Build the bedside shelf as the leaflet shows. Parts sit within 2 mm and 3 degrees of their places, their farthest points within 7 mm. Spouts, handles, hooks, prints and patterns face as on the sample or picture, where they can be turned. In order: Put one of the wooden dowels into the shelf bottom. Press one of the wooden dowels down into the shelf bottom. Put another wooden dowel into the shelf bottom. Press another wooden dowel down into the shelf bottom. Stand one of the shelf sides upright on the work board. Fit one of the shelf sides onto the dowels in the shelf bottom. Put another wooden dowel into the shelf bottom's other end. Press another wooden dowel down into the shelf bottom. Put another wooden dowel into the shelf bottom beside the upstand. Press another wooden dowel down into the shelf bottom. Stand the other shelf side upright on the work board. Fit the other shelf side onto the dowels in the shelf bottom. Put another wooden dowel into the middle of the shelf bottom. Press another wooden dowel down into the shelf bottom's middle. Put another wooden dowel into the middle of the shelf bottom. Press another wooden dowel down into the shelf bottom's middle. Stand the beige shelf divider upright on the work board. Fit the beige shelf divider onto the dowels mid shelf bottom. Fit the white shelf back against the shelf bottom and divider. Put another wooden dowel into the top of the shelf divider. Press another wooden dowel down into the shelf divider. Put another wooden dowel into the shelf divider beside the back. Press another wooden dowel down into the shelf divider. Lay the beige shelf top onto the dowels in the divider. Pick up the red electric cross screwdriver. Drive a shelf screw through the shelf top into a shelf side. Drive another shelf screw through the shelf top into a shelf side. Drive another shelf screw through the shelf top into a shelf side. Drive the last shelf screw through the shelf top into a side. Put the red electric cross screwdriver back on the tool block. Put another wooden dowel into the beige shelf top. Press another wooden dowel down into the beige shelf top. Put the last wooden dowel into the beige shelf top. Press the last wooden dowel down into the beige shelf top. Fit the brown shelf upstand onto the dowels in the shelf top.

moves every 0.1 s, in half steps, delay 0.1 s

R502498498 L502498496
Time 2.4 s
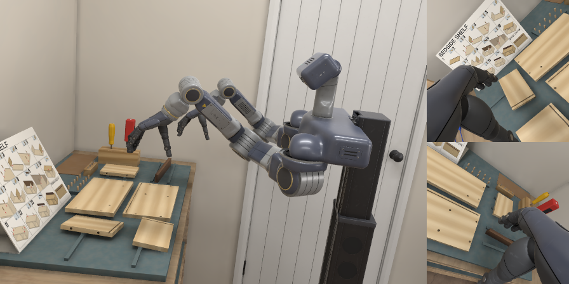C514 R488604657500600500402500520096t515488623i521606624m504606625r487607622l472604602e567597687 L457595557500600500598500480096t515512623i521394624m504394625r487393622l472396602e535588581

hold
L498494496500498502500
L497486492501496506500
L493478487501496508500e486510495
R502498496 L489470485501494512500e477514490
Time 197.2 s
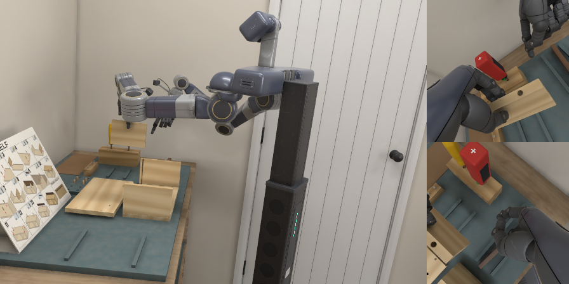C514 R447612707480576439472555578000t533578595i529610622m505540564r490537559l478538555e527603732 L417607694499600500503500400010t514469625i525445626m506443625r490458556l478458551e438567595

R527494511525476515500 L540480444
R527494511525476515500 L542490438500504498500
R527496509523476514500 L545496436e510504441
R527496509523476514500e537510514 L545498436500502500500
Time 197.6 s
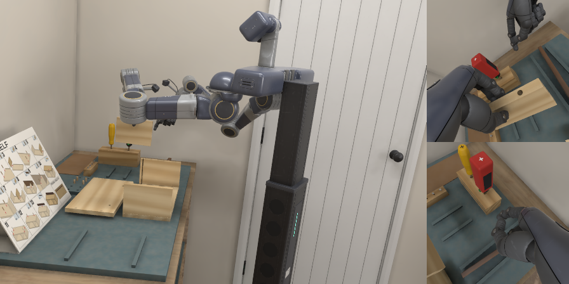C514 R453611710481584450452536580000t533578595i529610622m505540564r490537559l478538555e535606735 L425602682499600500501500400010t515469625i525445626m507443625r490457556l478458551e439567582

R527494513523476514500 L545498436500502500500
R527494513523476514500 L547498436500504500500
R529498509523476514500 L547500434t504481494i496512495
R527496511524476517500 L545498434498504500500
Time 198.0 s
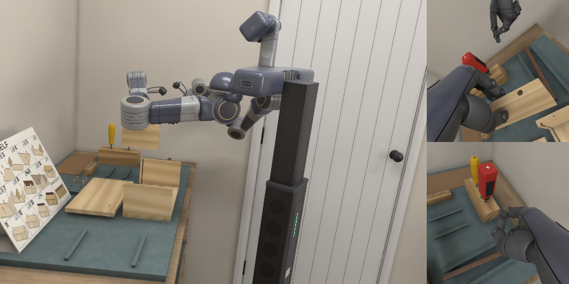C514 R458610713479590461434517574000t533578595i529610622m505540564r490537559l478538555e543609738 L434602668499600501499501400010t515469625i525445626m507443625r490457556l478458551e443569567

R527496511524476517500 L545498436
R529496511523476514500 L544500438e534510441
R529496511523476514500 L544506440500502498500e538508445
R529496511523476514500 L542516446500504498500
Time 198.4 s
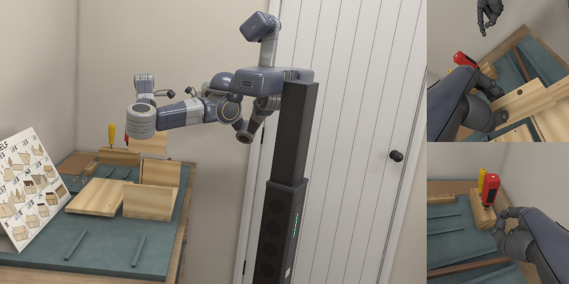C514 R464610716475593474421496561000t533578595i529610622m505540564r490537559l478538555e554613737 L444602654499600500498500400010t515469625i524445626m507443625r490457556l478458551e450572554

R529496511523476514500e557516490 L535526451
R527498511523476514500e560516486 L528540457498502500500
R527498513522478516500e561520478 L526550464
R529498513522476516500 L523560470
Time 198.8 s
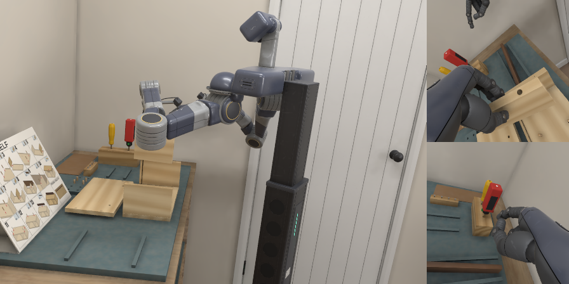C514 R469609719468593485413477544000t533578595i529610622m505540564r490537559l478538555e567617735 L451608644499600500496500400010t515469625i524445626m507443625r490457556l478458551e460577544

R529496511525476515500 L521566474500502500500
R529496511525476515500 L519566476e544536478
R529498511523476514500 L516562478e540526484
R527498511521478512500 L514550481t505481494
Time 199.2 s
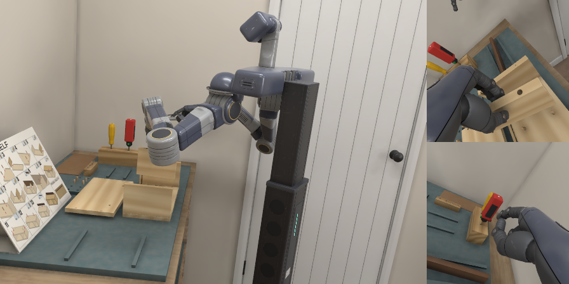C514 R474609722459591495411461522000t533578595i529610622m505540564r490537559l478538555e580621729 L455623638500600500495500400010t515469625i524445626m507443625r490457556l478458551e470586538

R521498508517482512500 L511538487
R515500508511488507500 L509524491
R510500505508492505500 L505514494
R506500503
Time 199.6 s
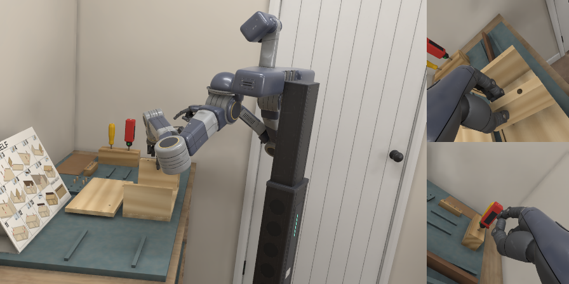C514 R479608724451587500413451505000t533578595i529610622m505540564r490537559l478538555e589622723 L458632635500600500495500400010t516469625i524445626m507443625r490457556l478458551e477590536

L502500498
hold
hold
hold
hold
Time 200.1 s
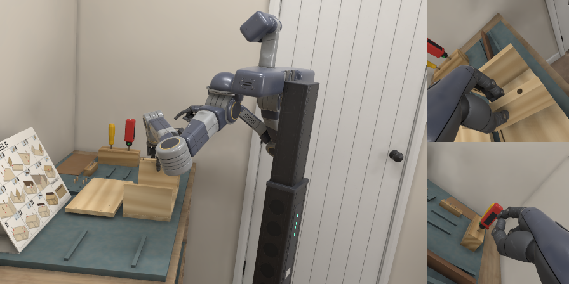C514 R479608724451587501413451503000t533578595i529610622m505540564r490537559l478538555e590622723 L458633634500600500495500400010t516469625i524445626m507443625r490457556l478458551e478591535

R502500498
R502500496
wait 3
L502498500500498500500
L500498502500494498500
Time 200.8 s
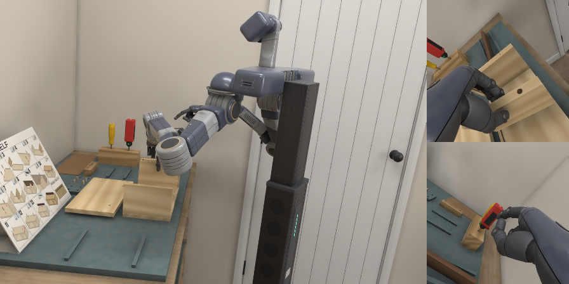C514 R479608724451587501413451503000t533578595i529610622m505540564r490537559l478538555e590623722 L458633634500600500495500400010t516469625i524445626m507443625r490457556l478458551e478591535

L500498504502492498500
L502498504502492500500i497513495m499506498
hold
hold
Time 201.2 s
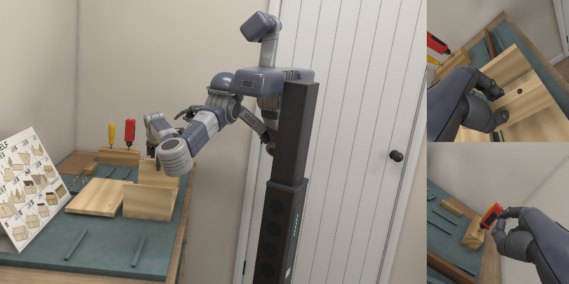C514 R479608724451587501413451503000t533578595i529610622m505540564r490537559l478538555e590623722 L458633635500600501500501400010t516469625i524445626m507443626r490457556l478458551e478591536

hold
L500500498502500500500
L500504498
L500504498
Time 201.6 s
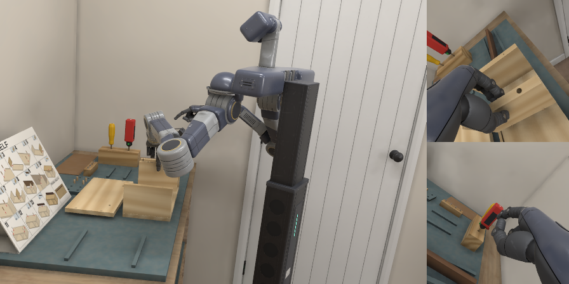C514 R479608724451587501413451503000t533578595i529610622m505540564r490537559l478538555e590623722 L457633635500600502500502400010t516469625i524445626m506443626r490457556l478458551e479592535

L502504498
L502504498
hold
L500500498
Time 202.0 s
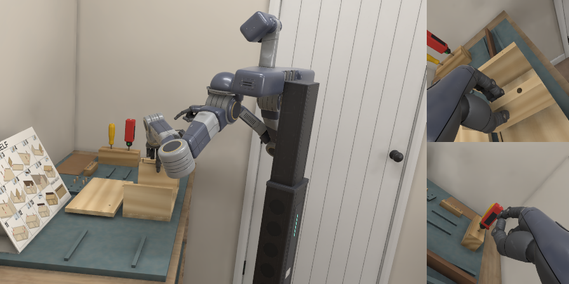C514 R479608724451587501413451503000t533578595i529610622m505540564r490537559l478538555e590623722 L457634635500600502500502400010t516469625i524445626m506444626r490457556l478458551e479592535

hold
L502502500t503482494m499505497
hold
hold
L500502502
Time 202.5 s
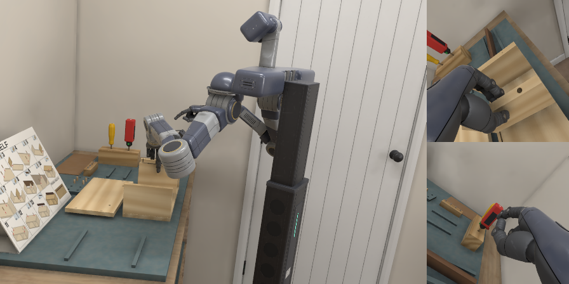C514 R479608724451587501413451503000t533578595i529610622m505540564r490537559l478538555e590623722 L457635635500600502500502400010t516469625i524445626m506444625r490457556l478458551e479593535

hold
L498502500
L498504498t502482494m500504498
L500506496
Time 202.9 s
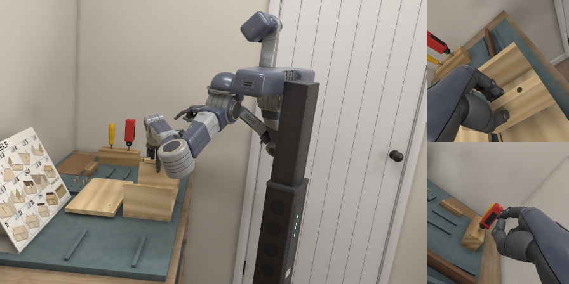C514 R479608724451587501413451503000t533578595i529610622m505540564r490537559l478538555e590622722 L457635635500600502500502400010t516469625i524444626m505444625r490457556l478458551e479593536

L500508496
L498510498
L498510498
hold
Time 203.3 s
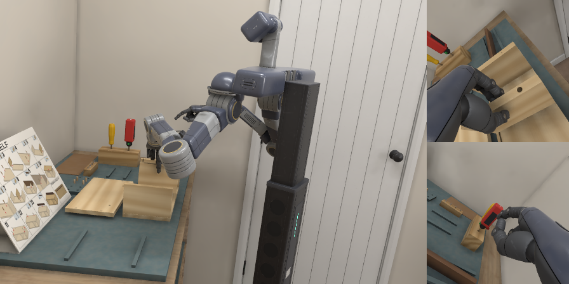C514 R479608724451587501413451503000t533578595i529610622m505540564r490537559l478538555e590622722 L458635635500600502500502400010t516469624i524444626m506444625r490457556l478458551e480593535

hold
L498506498
L498502498t500482494m500504499
L500496498
L502490498
L502488500
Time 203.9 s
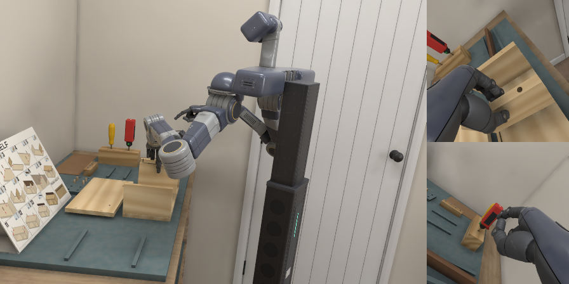C514 R479608724451587501413451503000t533578595i529610622m505540564r490537559l478538555e590623722 L457635635500600502501502400010t516469624i524444626m506443625r490457556l478458551e480593535

L504490500502500500500
hold
L504496498
hold
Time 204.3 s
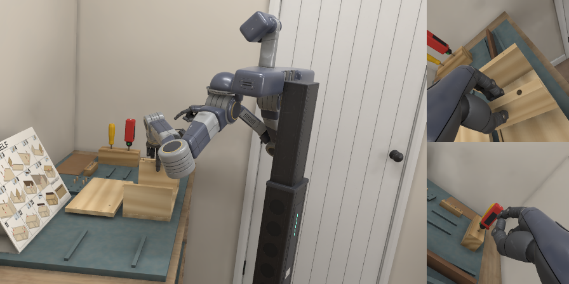C514 R479608724451587501413451503000t533578595i529610622m505540564r490537559l478538555e590623722 L458633635500600502501502400010t514468624i524445626m506442626r490457556l478458551e480593535

hold
hold
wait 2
L502500500t503483495m500506497
hold
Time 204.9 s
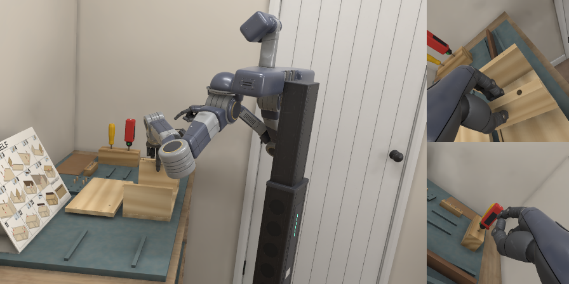C514 R479608724451587501413451503000t533578595i529610622m505540564r490537559l478538555e590623722 L458633635500600502501502400010t514468624i524445626m506442626r490457556l478458551e480592535

hold
hold
L502498498502496500500
L502496498504490500500
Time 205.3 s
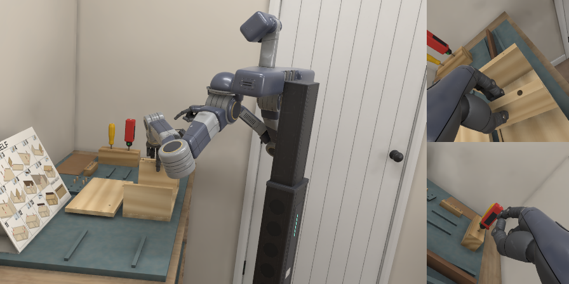C514 R479608724451587501413451503000t533578595i529610622m505540564r490537559l478538555e590623722 L457634635500600503501503400010t514469624i524445626m506442626r490457556l478458551e480593535

L502496498504488498500
L500498498504490498500
L500498500502494500500
L502498500
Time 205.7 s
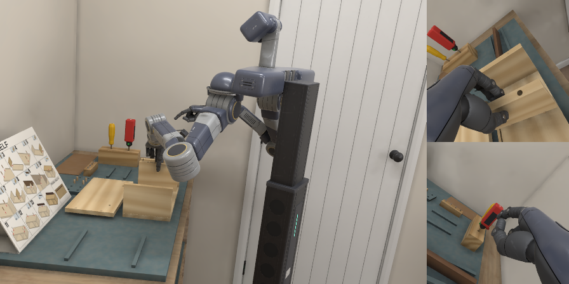C514 R479608724451587501413451503000t533578595i529610622m505540564r490537559l478538555e590623722 L457633635501600506509506401010t514469624i524445626m506442626r490457556l478458551e483594534

hold
hold
L502500500
L502502500
L502504498498500500500
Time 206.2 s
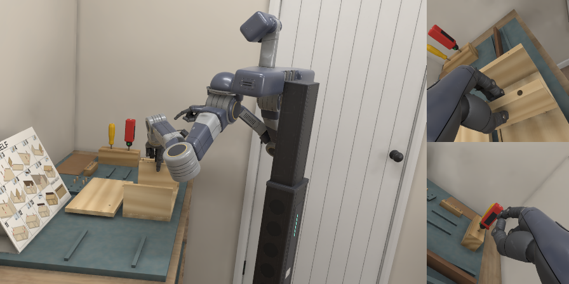C514 R479608724451587501413451503000t533578595i529610622m505540564r490537559l478538555e590623722 L457633635501600506509506401010t514469624i524445626m506442626r490457556l478458551e483594534

L502504498
Lt504482495
L500500498
L502500498
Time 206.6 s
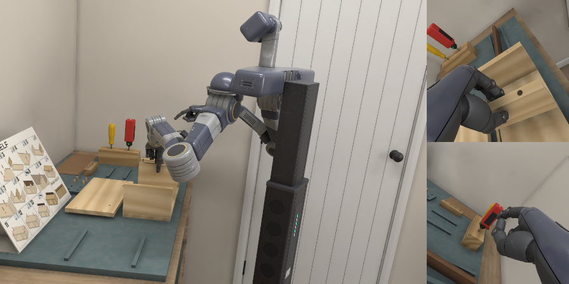C514 R479608724451587501413451503000t533578595i529610622m505540564r490537559l478538555e590623722 L457635635501600505509505401010t515469624i524445626m506442626r490457556l478458551e483595534

L504500498
hold
L504500500
L504500502
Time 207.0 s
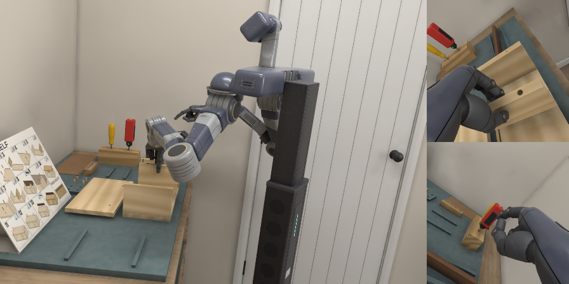C514 R479608724451587501413451503000t533578595i529610622m505540564r490537559l478538555e590623722 L457635635501600505509505401010t515469625i524445626m506443626r490457556l478458551e484595534

L502500504
L500500502
hold
L502500498
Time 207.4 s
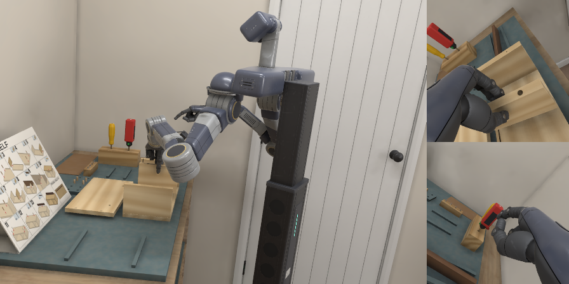C514 R479608724451587501413451503000t533578595i529610622m505540564r490537559l478538555e590623722 L457635635501600505509505401010t515469625i524445626m506442626r490457556l478458551e483595535

L502502498
L502506498
L502508498
hold
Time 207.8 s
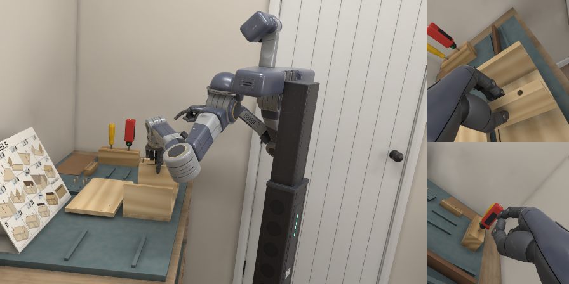C514 R479608724451587501413451503000t533578595i529610622m505540564r490537559l478538555e590622722 L457636635501600505509505401010t515469625i524445626m506442626r490457556l478458551e484595535

hold
L502502498t503487496i498510496m500504498
L502500498t501496499i499503499m500501500
L502498500t500501500i500499500m500499500
Lt500502500i499498500m500498500
L502496498t500503500i500497500m500497500
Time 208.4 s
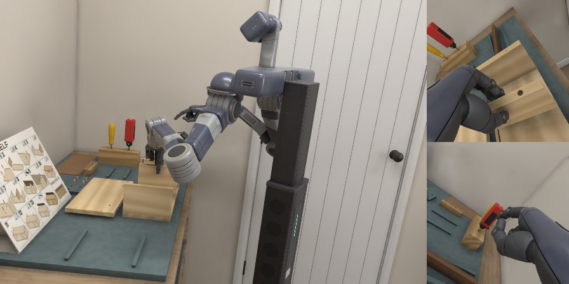C514 R479609724451587501413451503000t533578595i529610622m505540564r490537559l478538555e590623722 L457636635501600505509505401012t515470625i524444626m506442626r490457556l478458551e484595535

L502494498500502500500t500504500i500496500m500496500
L502484500498506500500t500507500i500488500m500491500r500502504l501502503
L502472500496510502500t500503499i500489499r500501504l500501503e472476503
L502462498496512502500i500492499r500502507l500501504e468468503
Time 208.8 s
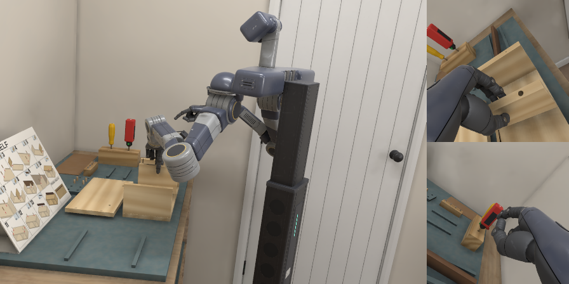C514 R479608724451587501413451503000t533578595i529610622m505540564r490537559l478538555e590623722 L457634635501600504507504400022t514475625i524439626m506437626r490458556l478458552e482594535

L503462492496514502500t501498500l500501502
L502474480496510500500r500500504l501502504
L501488468498506500500i500501500r500500502
L501498472i500501500r500500502l501501503
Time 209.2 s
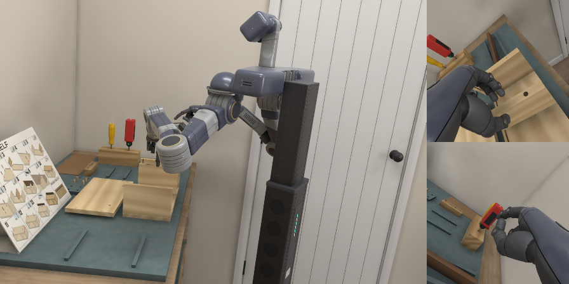C514 R479609724451587501413451503000t533578595i529610622m505540564r490537559l478538555e590622722 L457627633500600501498501400029t515475624i524431625m506431626r490460563l478460556e478588534

L502502482r500500502
L503504492
Lr500500501l500500501
hold
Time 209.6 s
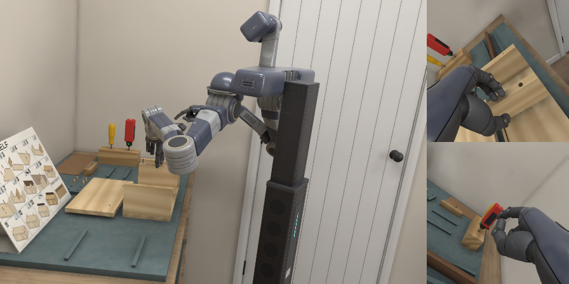C514 R479608724451587501413451503000t533578595i529610622m505540564r490537559l478538555e590622722 L457627629500600501497501400028t515475625i524432625m506431626r490459566l479461559e482588532

hold
L502500500
L502508500
L502518500498500502500
